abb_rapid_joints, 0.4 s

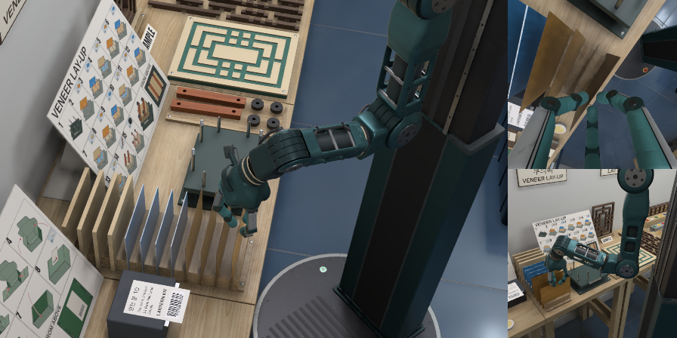R joints 5 -9 118 -26 -78 -139, 368 -73 140, 0 1 -100, -67 74 0, 16, tips 0 -16 153, 14 8 152, -14 8 152. Torso joints 828. Base. Camera 1066 694 1487, -45 -48 -75, -78 62 7
MoveAbsJ [5.3,-8.8,117.5,-26.0,-78.3,-139.1], vmax, fine, tool0;
g_MoveTo 15.9;
Set_thumb [0.0,-16.0,152.7];
Set_index [14.1,8.1,152.1];
Set_middle [-14.2,8.2,152.2];
Set_torso [828.5];
Set_base [0.0,0.0,0.0];

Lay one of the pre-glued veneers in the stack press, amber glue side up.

MoveAbsJ [5.3,-9.1,116.0,-26.3,-76.7,-138.2], vmax, fine, tool0;
g_MoveTo 2.7;
Set_thumb [0.0,-8.2,152.0];
Set_index [8.0,4.9,152.2];
Set_middle [-8.2,5.0,152.3];
